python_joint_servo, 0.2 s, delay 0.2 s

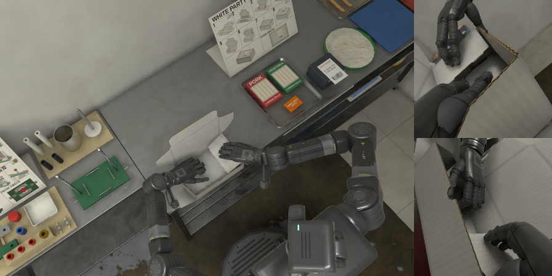R joints 50 50 -78 119 14 -46 40, 450 -106 870, 37 1 -93, 69 67 28, 96, tips 16 -13 122, 21 107 124, 4 110 125, -12 108 121, -28 105 102. L joints 46 24 -49 64 96 -68 -79, 502 70 813, 3 -26 -96, 5 96 -26, 0, tips 65 -95 80, 23 -81 105, 5 -85 111, -13 -78 106, -32 -69 91. Torso joints 326. Base. Camera 51 235 2261, 36 -20 -91, -58 -81 -5
right.servo_j([0.871, 0.868, -1.356, 2.081, 0.243, -0.807, 0.706])
right.gripper.move(0.096)
right.move_thumb(0.016, -0.013, 0.122)
right.move_index(0.021, 0.107, 0.124)
right.move_middle(0.004, 0.110, 0.125)
right.move_ring(-0.012, 0.108, 0.121)
right.move_little(-0.028, 0.105, 0.102)
left.servo_j([0.809, 0.418, -0.847, 1.126, 1.679, -1.189, -1.373])
left.gripper.move(0.000)
left.move_thumb(0.065, -0.095, 0.080)
left.move_index(0.023, -0.081, 0.105)
left.move_middle(0.005, -0.085, 0.111)
left.move_ring(-0.013, -0.078, 0.106)
left.move_little(-0.032, -0.069, 0.091)
torso.move(0.326)
base.move(0.000, 0.000, 0.000)

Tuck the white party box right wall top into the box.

right.servo_j([1.024, 0.905, -1.483, 2.005, 0.499, -0.617, 0.515])
right.gripper.move(0.091)
right.move_thumb(0.015, -0.002, 0.124)
right.move_index(0.021, 0.102, 0.124)
right.move_middle(0.004, 0.106, 0.125)
right.move_ring(-0.012, 0.107, 0.121)
right.move_little(-0.028, 0.096, 0.106)
left.servo_j([0.805, 0.397, -0.855, 1.058, 1.687, -1.211, -1.401])
left.move_thumb(0.065, -0.096, 0.079)
left.move_index(0.023, -0.080, 0.105)
left.move_middle(0.006, -0.081, 0.113)
